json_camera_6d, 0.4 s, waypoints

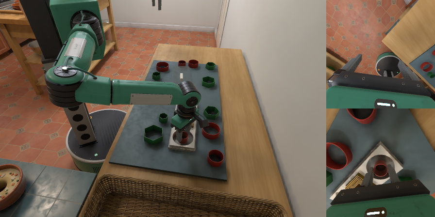R 82 109 786, -1 75 66, -70 47 -54, 41. L -48 -751 1412, 0 75 66, 39 61 -69, 110. Base. Camera 1448, 0 -75 -66
{"right": {"position": [0.082, 0.109, 0.786], "rotation": [0.711, 0.470, -0.523, -0.703, 0.467, -0.536], "gripper": 0.041}, "left": {"position": [-0.048, -0.751, 1.412], "rotation": [0.922, -0.255, 0.293, 0.388, 0.608, -0.692], "gripper": 0.110}, "base": [0.000, 0.000, 0.000]}

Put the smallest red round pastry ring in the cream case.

{"right": {"position": [0.082, 0.109, 0.786], "rotation": [0.711, 0.470, -0.523, -0.703, 0.467, -0.536], "gripper": 0.062}, "left": {"position": [-0.048, -0.751, 1.412], "rotation": [0.922, -0.255, 0.293, 0.388, 0.607, -0.693], "gripper": 0.110}, "base": [0.000, 0.000, 0.000]}
